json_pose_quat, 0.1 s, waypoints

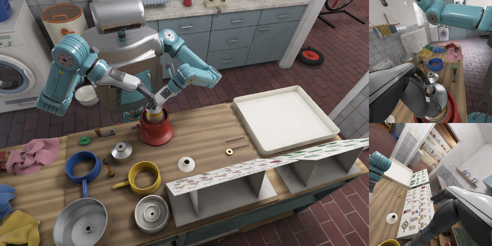R 558 -121 1274, 11 13 -99, 64 75 17, 96, tips 15 -12 123, 21 106 124, 4 106 125. L 377 6 1032, -45 -22 -86, -44 90 0, 18, tips 17 -23 107, 17 -69 108, 7 -45 62. Base. Camera 1018 -246 1767, -51 35 -79, 52 85 4
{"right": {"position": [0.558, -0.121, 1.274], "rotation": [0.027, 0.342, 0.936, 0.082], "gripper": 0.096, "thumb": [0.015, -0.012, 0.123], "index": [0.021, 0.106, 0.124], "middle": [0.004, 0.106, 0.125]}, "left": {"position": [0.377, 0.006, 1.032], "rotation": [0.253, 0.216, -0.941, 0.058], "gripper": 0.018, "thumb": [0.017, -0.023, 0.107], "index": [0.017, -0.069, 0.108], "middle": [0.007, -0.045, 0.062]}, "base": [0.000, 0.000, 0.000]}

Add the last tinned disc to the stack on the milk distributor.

{"right": {"position": [0.558, -0.122, 1.274], "rotation": [0.028, 0.342, 0.936, 0.081]}, "left": {"position": [0.378, 0.005, 1.022], "rotation": [0.243, 0.217, -0.944, 0.053], "gripper": 0.003, "thumb": [0.017, -0.028, 0.105], "index": [0.018, -0.062, 0.105]}}
